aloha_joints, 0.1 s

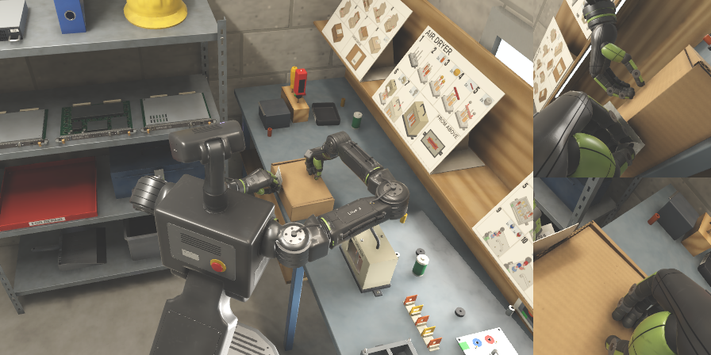R joints 100 43 -98 95 96 -55 1, 526 -129 938, -5 -7 -100, 64 76 -8, 17, tips 15 31 124, 21 63 125, 4 62 125, -13 63 122, -27 65 109. L joints 34 33 -64 134 -10 -59 48, 423 -15 904, 59 -29 -75, -57 50 -65, 0, tips 17 -43 121, 20 -55 124, 3 -49 123, -12 -51 120, -27 -50 110. Torso joints 353. Base. Camera -787 -448 2121, 69 26 -67, 39 -92 4
[0.601, 0.583, -1.117, 2.346, -0.180, -1.024, 0.831, 0.00, 0.017, -0.043, 0.121, 0.020, -0.055, 0.124, 0.003, -0.049, 0.123, -0.012, -0.051, 0.120, -0.027, -0.050, 0.110, 1.746, 0.754, -1.719, 1.662, 1.677, -0.968, 0.026, 0.18, 0.015, 0.031, 0.124, 0.021, 0.063, 0.125, 0.004, 0.062, 0.125, -0.013, 0.063, 0.122, -0.027, 0.065, 0.109, 0.353, 0.000, 0.000, 0.000]

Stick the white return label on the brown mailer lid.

[0.598, 0.596, -1.113, 2.362, -0.172, -1.030, 0.832, 0.00, 0.019, -0.072, 0.105, 0.020, -0.031, 0.111, 0.006, -0.036, 0.116, -0.012, -0.049, 0.120, -0.028, -0.050, 0.110, 1.743, 0.752, -1.723, 1.660, 1.675, -0.969, 0.026, 0.19, 0.015, 0.031, 0.124, 0.021, 0.066, 0.126, 0.004, 0.063, 0.126, -0.013, 0.064, 0.121, -0.027, 0.065, 0.109, 0.353, 0.000, 0.000, 0.000]
